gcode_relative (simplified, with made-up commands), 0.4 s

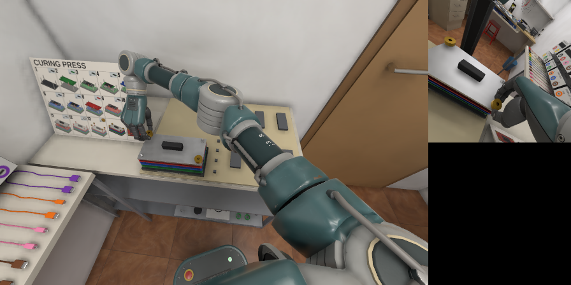R 564 92 108, 1 -1 -100, -90 43 -1, 22, tips 16 28 124, 23 65 125, 6 66 125, -10 40 66, -21 39 59. Base. Head -17 53. Camera 126 -21 570, 57 -18 -80, -29 -96 0

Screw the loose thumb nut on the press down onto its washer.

G91 G1 X0.6 Y-0.4 Z-0.1 A0.3 B-0.4 C-0.2 S5.0
M100 (thumb) 0.5 9.6 -3.3
M100 (index) -0.3 -5.7 -2.4
M100 (middle) 0.0 -5.4 -2.0
M100 (ring) 0.8 -0.9 -3.7
M100 (little) 1.5 -0.7 -2.6
